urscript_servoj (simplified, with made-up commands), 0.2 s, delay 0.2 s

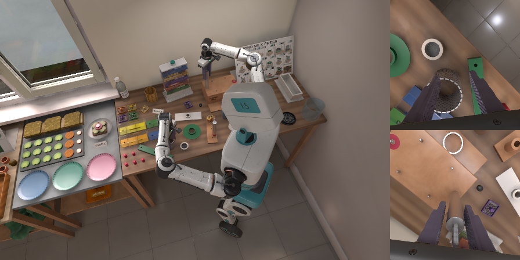R joints -50 127 52 66 -68 95 -160, 509 -468 228, 1 0 -100, 25 97 0, 36. L joints 106 16 -104 80 107 -84 66, 504 58 128, 0 0 -100, -10 100 0, 57. Torso joints 389. Base. Camera -25 606 1391, 29 -46 -84, -89 -46 -5
right: servoj([-0.8742, 2.2082, 0.9043, 1.1540, -1.1811, 1.6567, -2.7882])
right: rq_move(184)
left: servoj([1.8505, 0.2815, -1.8170, 1.3950, 1.8662, -1.4641, 1.1600])
left: rq_move(142)
set_torso([0.389])
set_base([0.000, 0.000, 0.0000])

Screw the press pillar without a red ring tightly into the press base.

right: servoj([-0.8741, 2.2087, 0.9038, 1.1544, -1.1809, 1.6564, -2.7896])
right: rq_move(220)
set_base([0.000, 0.000, -0.0003])
